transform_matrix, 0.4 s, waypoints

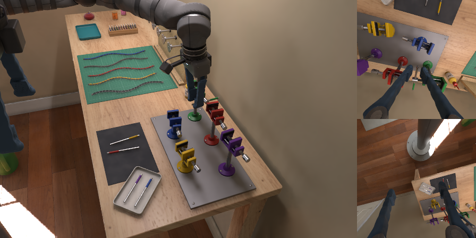R 327 -94 364, 0 0 -100, -14 99 0, 124. L 683 220 139, 10 4 -99, -32 95 0, 22. Camera 540 -472 677, 10 74 -66, 99 -10 4
right matrix: -0.990 -0.138 0.000 0.327 -0.138 0.990 0.001 -0.094 0.000 0.001 -1.000 0.364; gripper: 0.124
left matrix: -0.942 -0.319 0.101 0.683 -0.317 0.948 0.036 0.220 -0.107 0.001 -0.994 0.139; gripper: 0.022

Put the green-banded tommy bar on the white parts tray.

left matrix: -0.942 -0.320 0.105 0.684 -0.318 0.947 0.037 0.222 -0.111 0.002 -0.994 0.129
